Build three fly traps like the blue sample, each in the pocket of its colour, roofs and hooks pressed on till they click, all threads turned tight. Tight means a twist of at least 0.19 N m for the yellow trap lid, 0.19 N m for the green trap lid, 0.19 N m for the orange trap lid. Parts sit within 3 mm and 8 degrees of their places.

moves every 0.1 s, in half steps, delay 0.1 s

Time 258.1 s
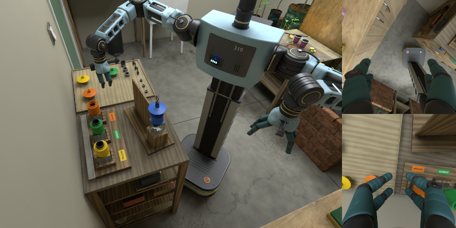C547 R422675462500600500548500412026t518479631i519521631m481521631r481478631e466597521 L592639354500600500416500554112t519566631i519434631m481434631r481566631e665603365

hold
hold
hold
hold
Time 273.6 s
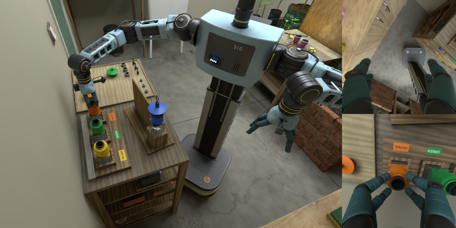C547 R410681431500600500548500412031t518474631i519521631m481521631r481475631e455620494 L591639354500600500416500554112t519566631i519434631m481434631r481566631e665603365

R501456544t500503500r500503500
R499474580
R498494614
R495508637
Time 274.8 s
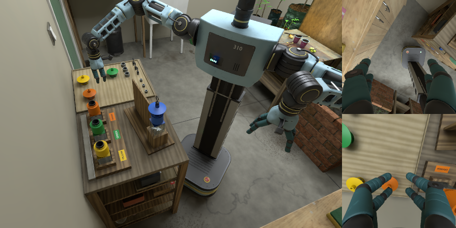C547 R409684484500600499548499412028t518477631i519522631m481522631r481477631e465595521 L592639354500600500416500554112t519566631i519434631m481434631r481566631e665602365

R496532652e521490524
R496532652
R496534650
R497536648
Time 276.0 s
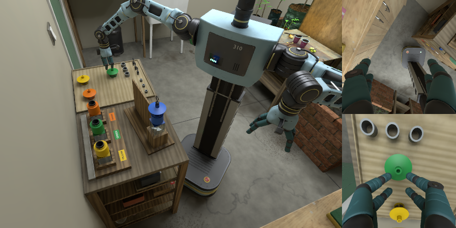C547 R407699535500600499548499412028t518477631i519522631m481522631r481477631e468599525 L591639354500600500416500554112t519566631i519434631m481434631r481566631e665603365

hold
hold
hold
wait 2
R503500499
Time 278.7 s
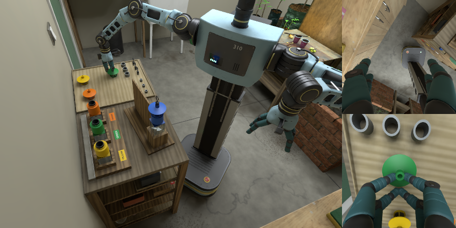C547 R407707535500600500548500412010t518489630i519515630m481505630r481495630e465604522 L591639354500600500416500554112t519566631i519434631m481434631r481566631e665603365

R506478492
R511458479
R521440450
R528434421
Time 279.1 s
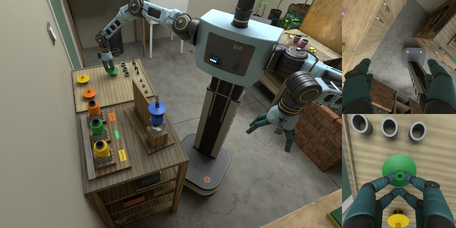C547 R408704533500600500548500412010t518489630i519515630m481505630r481495630e466602523 L591639354501600500416500554112t519566631i519434631m481434631r481566631e665603365

R535434393e528436520
R538440377e526446515
R538446366
R538452362
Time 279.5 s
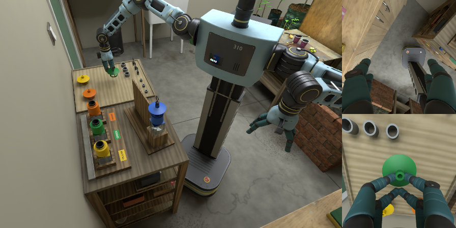C547 R413694517500600500548500412010t518489630i519515630m481505630r481495630e471591526 L592639354500600500416500554112t519566631i519434631m481434631r481566631e665603365

R534454360
R532456360
R530458359
R528460358
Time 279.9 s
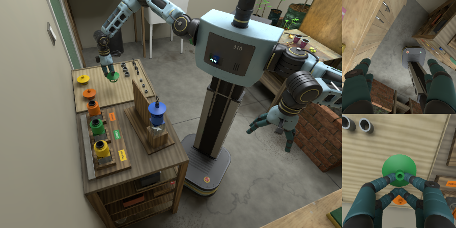C547 R417687496500600501548501412010t518489630i519515630m481505630r481495630e472587526 L591639354501600500416500554112t519566631i519434631m481434631r481566631e665602365

R526460359
R522460358
R518460358
R516460357
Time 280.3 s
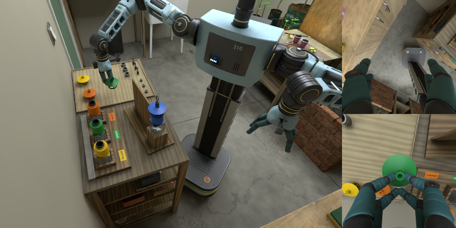C547 R421681473500600500548500412010t518489630i519515630m481505630r481495630e468589522 L592639354500600500416500554112t519566631i519434631m481434631r481566631e665602365

R511458358
R509458359
R506458360t500518492i500470483
R504460359e461608406
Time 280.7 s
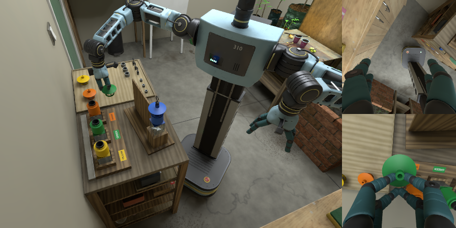C547 R422675451500600500548500412010t518489630i519515630m481505630r481495630e461600516 L591639354500600500416500554112t519566631i519434631m481434631r481566631e665602365

R501460357e466600384
R499460357
R495460355
R492464356
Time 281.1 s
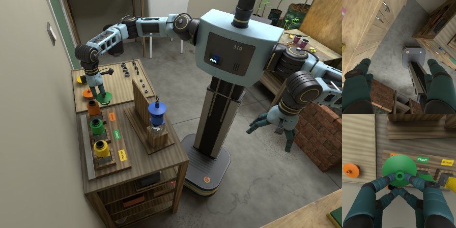C547 R421669429501600500547499412010t518489630i519515630m481505630r481495630e456617500 L591639354500600500416500554112t519566631i519434631m481434631r481566631e665602365

R492470362
R491478375
R492488399
R494498426
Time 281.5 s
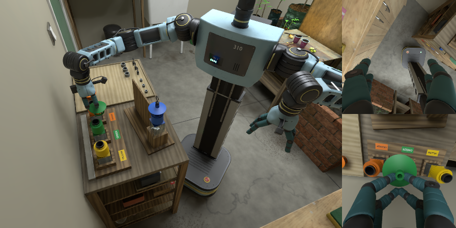C547 R419665408501600500547499412010t518489630i519515630m481505630r481495630e454622477 L592639354500600500416500554112t519566631i519434631m481434631r481566631e665602365

R496506453
R496512472
R497514486
R500516494
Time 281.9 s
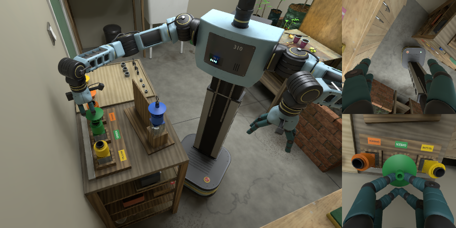C547 R418665399501600500548500412010t518489630i519515630m481505630r481495630e456622466 L592639354500600500416500554112t519566631i519434631m481434631r481566631e665602365

R501512498
hold
hold
hold
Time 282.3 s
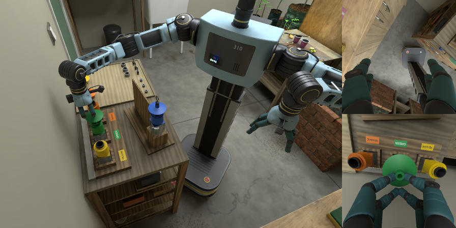C547 R418667399500600500548500412010t518489630i519515630m481505630r481495630e456622465 L592639354500600500416500554112t519566631i519434631m481434631r481566631e665602365

hold
R499500502
R497500503
R496504505
R497508503
R498512504
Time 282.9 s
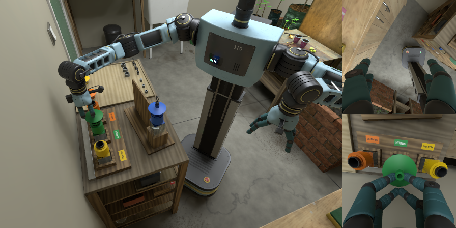C547 R417668399500600500548500412010t518489630i519515630m481505630r481495630e456622465 L592639354500600500416500554112t519566631i519434631m481434631r481566631e665602365

R501512503
R501514503
R502512501
R502512501
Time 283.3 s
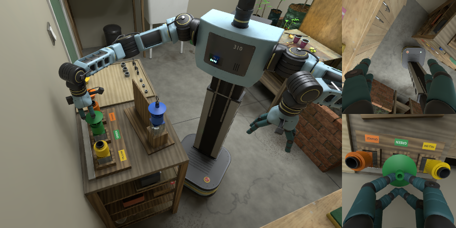C547 R417670399500600500548500412010t518489630i519515630m481505630r481495630e456623465 L592639354500600500416500554112t519566631i519434631m481434631r481566631e665602365

R502510501
R501510503
R501510503
R501510503
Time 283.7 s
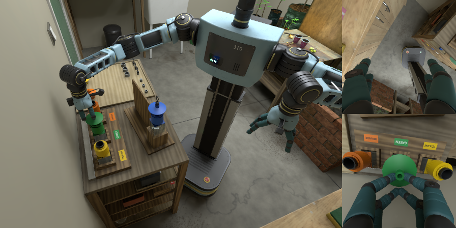C547 R417672399500600500548500412010t518489630i519515630m481505630r481495630e457624465 L592639354500600500416500554112t519566631i519434631m481434631r481566631e665602365

R503510503
R504510502
R502498501
hold
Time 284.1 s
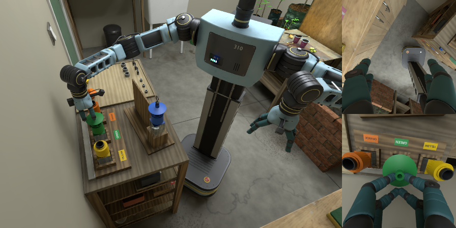C547 R417672399500600500548500412010t518489630i519515630m481505630r481495630e457624465 L592639354500600500416500554112t519566631i519434631m481434631r481566631e665602365

hold
hold
hold
hold
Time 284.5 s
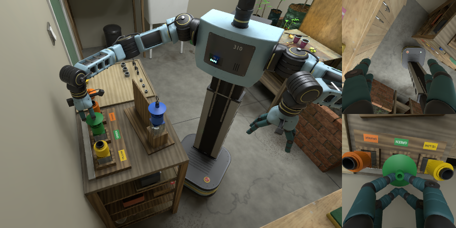C547 R417672399500600500548500412010t518488630i519515630m481505630r481495630e457624464 L592639354500600500416500554112t519566631i519434631m481434631r481566631e665602365

R501502503
R501504503
R501508503
R501510503
R501514503
R502518501
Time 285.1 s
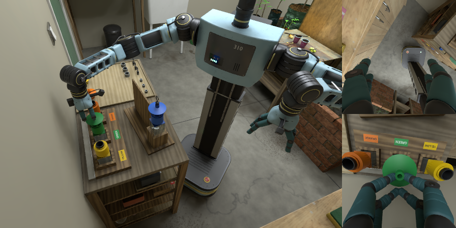C547 R417672399500600500548500412010t518489630i519515630m481505630r481495630e457624464 L592639354500600500416500554112t519566631i519434631m481434631r481566631e665602365

R502520501
R501524503
R499526502t500519491i500471485
R499530502
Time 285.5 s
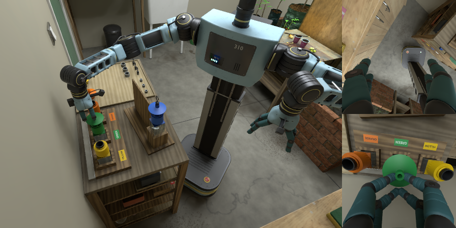C547 R417673399500600500548500412010t518489630i519515630m481505630r481495630e457624464 L592639354500600500416500554112t519566631i519434631m481434631r481566631e665602365

R500502500
hold
hold
R499502502
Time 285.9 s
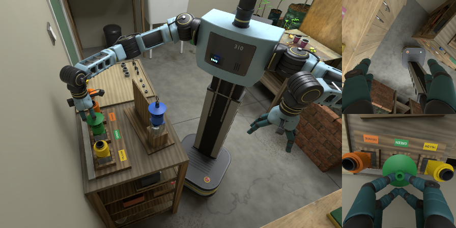C547 R417673399501600500548500412010t518489630i519515630m481505630r481495630e457624463 L592639354500600500416500554112t519566631i519434631m481434631r481566631e665602365

hold
hold
hold
R502500501t500512495i500481492m500483490r500517490
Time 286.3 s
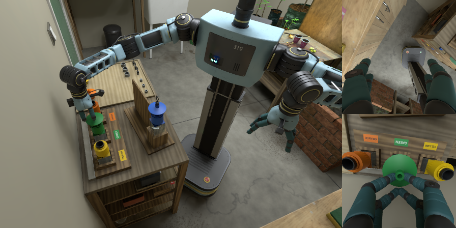C547 R417673399500600500548500412010t518489630i519515630m481505630r481495630e457624464 L592639354500600500416500554112t519566631i519434631m481434631r481566631e665602365

Rt500502499i500497499m500497499r500503499
Rt500498500i500502500m500502500r500498500
R503500503t500496500i500504500m500504500r500496500
Rt500496500i500504500m500504500r500496500
hold
Ri500501500m500506500r500494500
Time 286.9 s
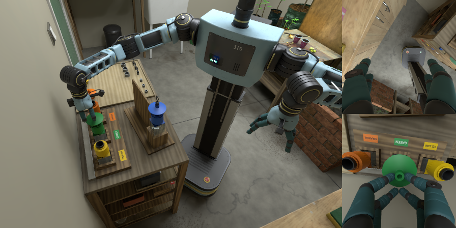C547 R417673399500600500548500412018t518484630i519519630m481508630r481491630e457624465 L592639354500600500416500554112t519566631i519434631m481434631r481566631e665602365

Ri500498500m500508500r500493500
Rr500493500
R502496501t500499501m500505501
R502478501i500500501
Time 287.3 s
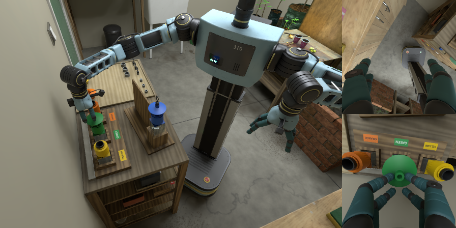C547 R417673399500600500548500412020t518483630i519519630m481515630r481484630e457624465 L592639354500600500416500554112t519566631i519434631m481434631r481566631e665602365

R500460504t500495501i500504501m500506501r500495501
R499454519m500505500
R497458538i500503500
R493470569r500498500
